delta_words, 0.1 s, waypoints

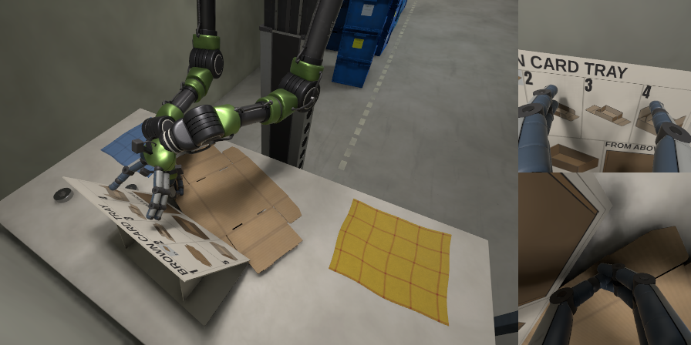R -293 665 486, 0 100 0, -11 0 99, 0, tips 0 1 140, 12 -1 142, -12 -1 142. L -298 451 317, -48 50 -72, -84 0 55, 126, tips 0 74 146, 12 -73 147, -12 -74 147. Base. Camera 693, -1 76 66, 100 2 0

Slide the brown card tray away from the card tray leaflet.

R down 14 away 4 tipaway 1 ccw 1t500515492i500488494m500488494 L left 1 down 1 near 1 tipaway 0 close 1t500500500i500500500 B500500500
